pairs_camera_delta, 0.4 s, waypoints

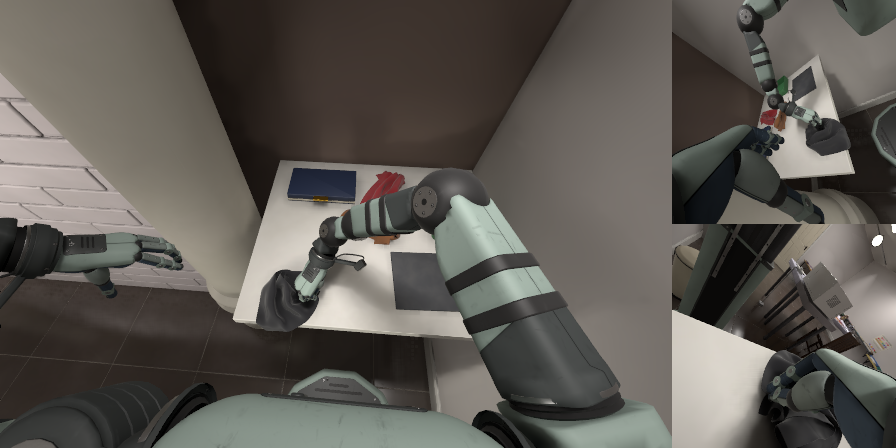R -61 189 672, -3 61 79, -65 59 -47, 0, tips 12 36 105, 21 38 104, 6 42 106, -9 35 48. L -309 87 414, 0 58 82, -86 42 -29, 81, tips 13 10 103, 18 -89 104, 3 -90 105, -11 -90 102. Base. Head 5 54. Camera 672, 0 -58 -81

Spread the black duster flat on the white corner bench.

R: position x=+3 y=-7 z=-11 thumb thumb_x=+5 thumb_y=+32 thumb_z=-18 index index_x=-7 index_y=-14 index_z=-8 middle middle_x=-3 middle_y=-16 middle_z=-10 ring ring_x=+0 ring_y=+0 ring_z=+0 | L: position x=+0 y=+0 z=+0 rotation rx=-0.1 ry=+0.1 rz=+0.0 | base forward=+0 left=+0 turn_left=+0.0
